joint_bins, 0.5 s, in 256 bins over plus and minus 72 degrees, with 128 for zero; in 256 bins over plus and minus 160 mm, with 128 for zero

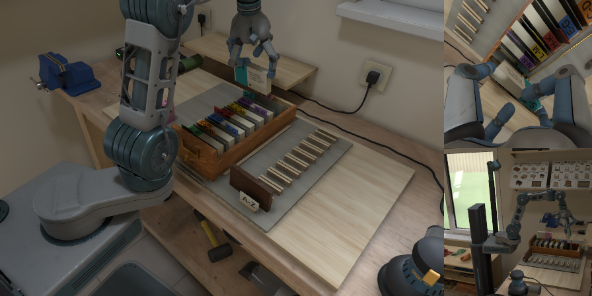R joints 38 -39 12 81 8 75 -87, 622 -108 219, 20 -3 -98, 16 99 0, 119, tips 0 -68 158, 21 0 124, 0 70 160, -21 0 124. Torso joints 576. Base. Camera -105 -494 604, 63 42 -65, 57 -82 2

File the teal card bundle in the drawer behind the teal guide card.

122 140 141 120 145 133 106 166 128 128 128 128 128 128 128 128 128 128 128 128 128 128 128 128
